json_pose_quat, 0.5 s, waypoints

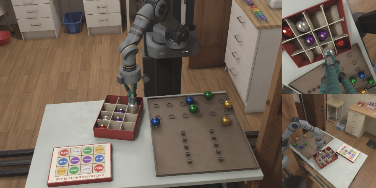R 489 -217 121, 0 0 -100, -99 -15 0, 9. Base. Camera 1796 -216 1164, -79 3 -61, 7 100 -4
{"arm": {"position": [0.489, -0.217, 0.121], "rotation": [0.002, -0.759, 0.652, 0.001], "gripper": 0.009}, "base": [0.000, 0.000, 0.000]}

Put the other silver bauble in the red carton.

{"arm": {"position": [0.489, -0.217, 0.069], "rotation": [0.002, -0.759, 0.652, 0.003], "gripper": 0.008}}
